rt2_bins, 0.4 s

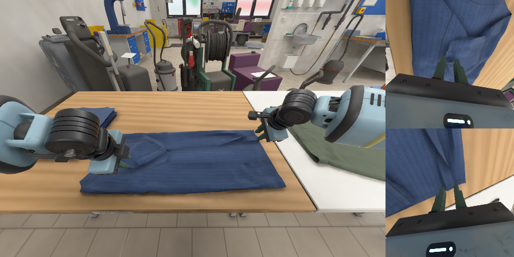R 596 -277 59, 42 0 -91, 91 3 42, 20. L 462 223 67, 33 0 -95, 94 3 33, 20. Base. Head 0 42. Camera 218 0 434, 74 0 -67, 0 -100 0

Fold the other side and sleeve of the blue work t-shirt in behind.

0 135 129 141 128 162 128 208 139 129 143 128 154 128 208 128 128 128 128 128
